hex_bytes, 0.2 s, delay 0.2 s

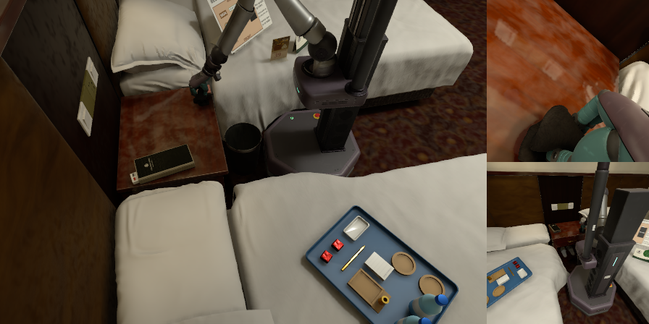R -219 970 1103, 0 100 0, -98 0 -20, 5, tips 24 28 125, 24 51 126, 6 46 124, -10 43 56, -22 42 51. Base. Camera 1546, -1 80 59, 100 1 0

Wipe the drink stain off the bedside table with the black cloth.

93780F7F4800800800FFF800800800800800800800800800800800800800800800800800800
